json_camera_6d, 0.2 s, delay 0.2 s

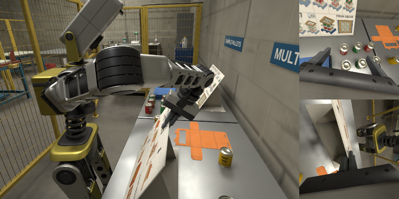R 58 93 618, -48 78 40, -87 -50 -6, 3. L 137 -154 1342, 67 74 -7, -46 34 -82, 110. Base. Camera 563, -2 -93 -37
{"right": {"position": [0.058, 0.093, 0.618], "rotation": [-0.156, 0.374, -0.914, -0.866, -0.498, -0.056], "gripper": 0.003}, "left": {"position": [0.137, -0.154, 1.342], "rotation": [0.581, -0.583, -0.567, -0.461, 0.338, -0.820], "gripper": 0.110}, "base": [0.000, 0.000, 0.000]}

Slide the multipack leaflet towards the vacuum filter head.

{"right": {"position": [0.055, 0.091, 0.588], "rotation": [-0.096, 0.374, -0.922, -0.873, -0.477, -0.103], "gripper": 0.001}, "left": {"position": [0.137, -0.154, 1.342], "rotation": [0.582, -0.583, -0.567, -0.461, 0.338, -0.821], "gripper": 0.110}, "base": [0.000, 0.000, 0.000]}
